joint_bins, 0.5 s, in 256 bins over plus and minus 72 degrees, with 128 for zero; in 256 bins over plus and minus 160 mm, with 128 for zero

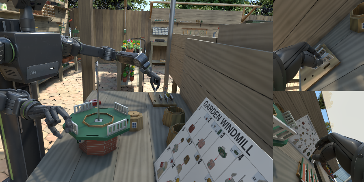R joints 73 80 -100 126 -26 -52 91, 538 -324 168, 72 -22 -66, 70 22 68, 23, tips 13 22 104, 20 57 106, 6 57 106, -8 34 56, -18 33 50. L joints 62 62 -64 88 49 -65 52, 600 409 110, 1 0 -100, -92 -39 -1, 0, tips 12 -34 104, 14 -48 105, 5 -38 52, -9 -35 48, -18 -35 43. Torso joints 637. Base. Camera 914 -704 462, -35 88 -31, 93 38 4

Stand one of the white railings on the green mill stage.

128 128 128 128 128 128 128 73 128 128 128 128 128 128 128 128 128 128 128 128 128 128 128 132 129 125 155 138 130 113 1 128 128 128 128 128 128 128 128 128 128 127 127 128 128 128 127 128 128 128
